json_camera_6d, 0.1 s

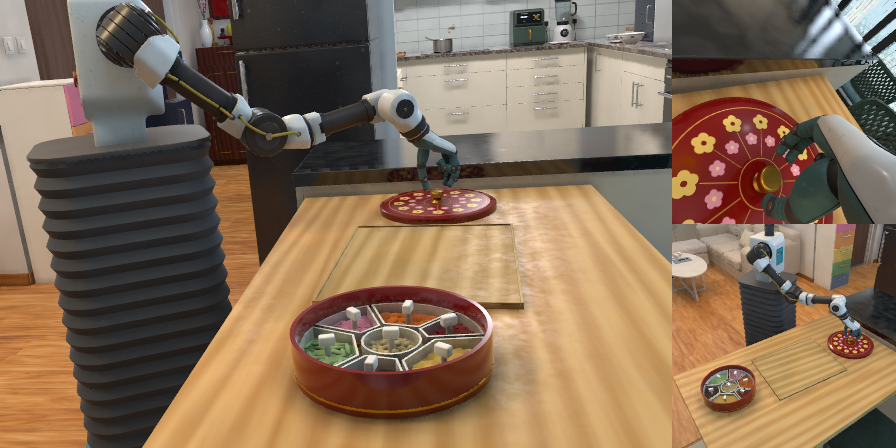R 244 -99 1605, 8 96 28, 91 -19 38, 45, tips 15 17 125, 24 77 126, 6 77 126, -10 41 66, -22 38 59. Base. Camera 1215, -8 -96 -28
{"arm": {"position": [0.244, -0.099, 1.605], "rotation": [-0.416, -0.226, 0.881, 0.906, -0.187, 0.380], "gripper": 0.045, "thumb": [0.015, 0.017, 0.125], "index": [0.024, 0.077, 0.126], "middle": [0.006, 0.077, 0.126], "ring": [-0.010, 0.041, 0.066], "little": [-0.022, 0.038, 0.059]}, "base": [0.000, 0.000, 0.000]}

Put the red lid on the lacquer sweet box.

{"arm": {"position": [0.245, -0.081, 1.609], "rotation": [-0.416, -0.224, 0.881, 0.906, -0.188, 0.380], "gripper": 0.033, "thumb": [0.015, 0.025, 0.124], "index": [0.023, 0.073, 0.126], "middle": [0.006, 0.072, 0.125], "ring": [-0.010, 0.041, 0.065], "little": [-0.021, 0.039, 0.058]}, "base": [0.000, 0.000, 0.000]}
